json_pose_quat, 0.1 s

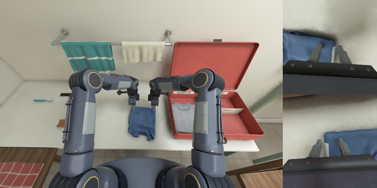R 538 -91 46, -8 0 -100, -100 5 8, 45. L 543 58 48, -9 0 -100, 99 -5 -9, 44. Base. Head 0 50. Camera 51 0 776, 64 0 -77, 0 -100 0
{"right": {"position": [0.538, -0.091, 0.046], "rotation": [0.029, 0.690, -0.723, -0.029], "gripper": 0.045}, "left": {"position": [0.543, 0.058, 0.048], "rotation": [0.029, -0.724, -0.689, 0.034], "gripper": 0.044}, "base": [0.000, 0.000, 0.000], "head": [0.000, 0.874]}

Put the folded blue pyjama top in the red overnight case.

{"right": {"position": [0.538, -0.091, 0.042]}, "left": {"position": [0.543, 0.058, 0.044]}, "head": [-0.003, 0.872]}
